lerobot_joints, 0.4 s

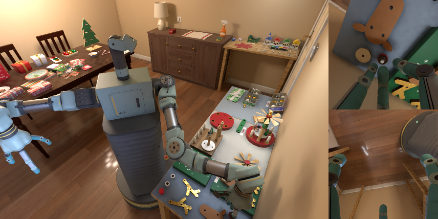R joints 137 83 -107 124 -125 145 77, 304 -419 283, 0 0 -100, 0 100 0, 142, tips 0 -82 147, 71 41 147, -71 41 147. L joints 70 -8 61 66 78 129 101, 609 374 69, 8 -3 -100, -96 -26 -7, 23, tips 0 29 148, 9 -16 155, 10 5 127. Torso joints 298. Base. Camera 810 78 849, -76 12 -64, 20 98 -6
{"right_j1.pos": 136.9, "right_j2.pos": 82.9, "right_j3.pos": -106.9, "right_j4.pos": 123.7, "right_j5.pos": -125.5, "right_j6.pos": 144.5, "right_j7.pos": 76.7, "right_grip.pos": 100, "right_thumb_x.pos": 0.0, "right_thumb_y.pos": -81.8, "right_thumb_z.pos": 146.7, "right_index_x.pos": 70.7, "right_index_y.pos": 40.8, "right_index_z.pos": 146.7, "right_middle_x.pos": -70.7, "right_middle_y.pos": 40.8, "right_middle_z.pos": 146.7, "left_j1.pos": 70.2, "left_j2.pos": -7.7, "left_j3.pos": 60.8, "left_j4.pos": 65.7, "left_j5.pos": 78.3, "left_j6.pos": 128.6, "left_j7.pos": 101.1, "left_grip.pos": 17, "left_thumb_x.pos": 0.0, "left_thumb_y.pos": 28.9, "left_thumb_z.pos": 148.2, "left_index_x.pos": 9.5, "left_index_y.pos": -16.3, "left_index_z.pos": 155.3, "left_middle_x.pos": 10.0, "left_middle_y.pos": 5.5, "left_middle_z.pos": 126.8, "t1.pos": 298.2, "forward.pos": 0.0, "left.pos": 0.0, "turn_left.pos": 0.0}

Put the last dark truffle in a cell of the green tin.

{"right_j1.pos": 136.9, "right_j2.pos": 82.9, "right_j3.pos": -106.9, "right_j4.pos": 123.7, "right_j5.pos": -125.5, "right_j6.pos": 144.5, "right_j7.pos": 76.7, "right_grip.pos": 100, "right_thumb_x.pos": 0.0, "right_thumb_y.pos": -81.8, "right_thumb_z.pos": 146.7, "right_index_x.pos": 70.7, "right_index_y.pos": 40.8, "right_index_z.pos": 146.8, "right_middle_x.pos": -70.7, "right_middle_y.pos": 40.8, "right_middle_z.pos": 146.8, "left_j1.pos": 67.6, "left_j2.pos": -5.0, "left_j3.pos": 59.9, "left_j4.pos": 59.6, "left_j5.pos": 86.3, "left_j6.pos": 122.3, "left_j7.pos": 107.9, "left_grip.pos": 16, "left_thumb_x.pos": 0.0, "left_thumb_y.pos": 28.2, "left_thumb_z.pos": 148.1, "left_index_x.pos": 10.3, "left_index_y.pos": -16.4, "left_index_z.pos": 155.2, "left_middle_x.pos": 9.9, "left_middle_y.pos": 5.4, "left_middle_z.pos": 126.7, "t1.pos": 298.2, "forward.pos": 0.0, "left.pos": -0.1, "turn_left.pos": 0.0}
